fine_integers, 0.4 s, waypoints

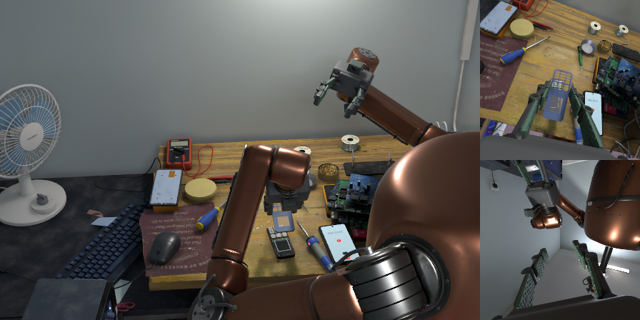R 508 -225 371, -36 93 12, -91 -32 -25, 62. L 560 -103 119, 41 -39 -83, -68 -74 1, 46. Camera -336 994 1230, 56 -60 -57, -74 -67 -2
50831,-22535,37118,-14319,7377,13535,6228,56048,-10339,11942,26128,-10139,7992,4594

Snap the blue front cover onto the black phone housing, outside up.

50840,-22521,37089,-14326,7366,13530,6227,56490,-10705,5385,28090,-9159,5884,3372
